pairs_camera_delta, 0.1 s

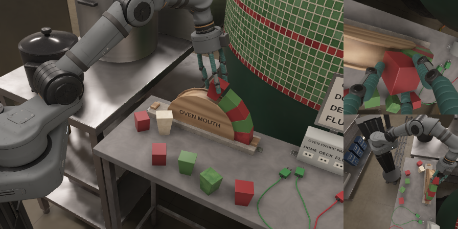R 160 -103 1114, 26 85 46, 84 -43 33, 58. Base. Camera 819, 3 -79 -62

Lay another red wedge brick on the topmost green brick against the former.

position x=+2 y=+3 z=+2 rotation rx=+0.0 ry=+0.0 rz=-0.1 grip=-11 | base forward=+0 left=+0 turn_left=+0.0
